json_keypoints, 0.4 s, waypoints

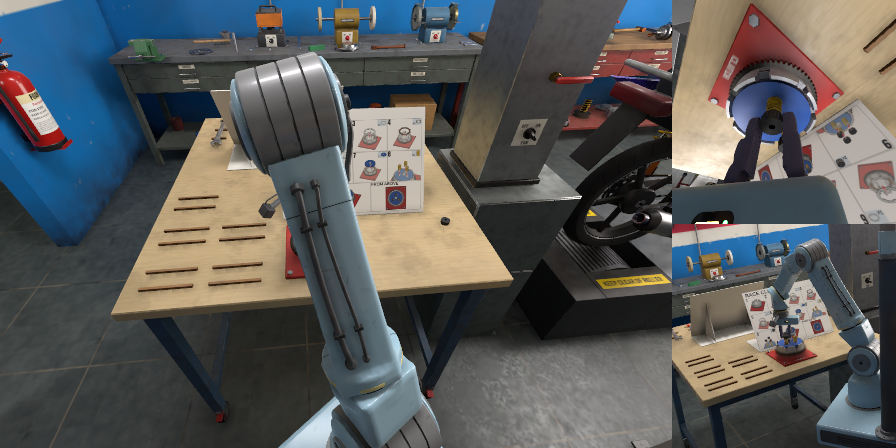R 491 -175 110, 1 -1 -100, 96 30 1, 24. Head -40 42. Camera 4 131 611, 57 -48 -67, -64 -76 0
{"arm": {"points": [489.5, -174.2, 230.5, 469.5, -181.8, 110.3, 511.7, -168.7, 110.6]}, "head": [-0.700, 0.732]}

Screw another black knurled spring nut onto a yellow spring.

{"arm": {"points": [486.7, -185.2, 229.4, 472.9, -175.1, 109.3, 500.9, -196.9, 109.5]}, "head": [-0.697, 0.733]}
